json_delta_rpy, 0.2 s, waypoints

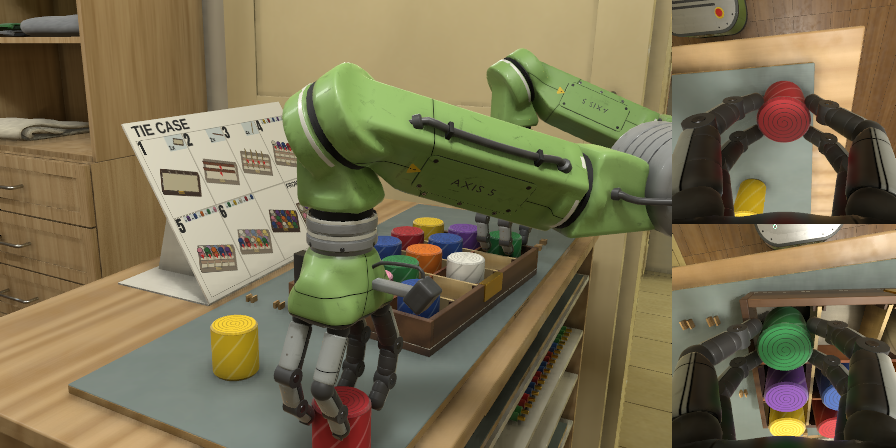R 389 -115 75, 0 0 -100, 10 99 0, 42, tips 19 -28 146, 18 30 146, -18 31 146, -18 -30 146. L 373 437 70, 0 0 -100, 11 99 0, 38, tips 19 27 147, 18 -28 146, -18 -29 147, -18 29 146. Base. Camera 110 889 386, 49 -83 -27, -86 -51 0

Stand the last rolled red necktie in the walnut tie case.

{"right": {"position": {"x": 1.2, "y": -0.8, "z": 21.3}, "grip": 0.39, "thumb": {"thumb_x": -0.8, "thumb_y": -4.5, "thumb_z": -0.1}, "index": {"index_x": 0.0, "index_y": 3.5, "index_z": 0.0}, "middle": {"middle_x": 0.0, "middle_y": 3.0, "middle_z": 0.0}, "ring": {"ring_x": 0.0, "ring_y": -3.7, "ring_z": 0.0}}, "left": {"position": {"x": -0.2, "y": -0.2, "z": 20.1}, "rotation": {"roll": 0.5, "pitch": -0.1, "yaw": -0.3}, "grip": 0.15, "thumb": {"thumb_x": 0.0, "thumb_y": -24.1, "thumb_z": -8.9}, "index": {"index_x": 0.0, "index_y": 31.8, "index_z": -12.7}, "middle": {"middle_x": 0.0, "middle_y": 33.7, "middle_z": -13.0}, "ring": {"ring_x": 0.0, "ring_y": -31.3, "ring_z": -11.7}}, "base": {"forward": -0.1, "left": 0.7, "turn_left": 0.0}}
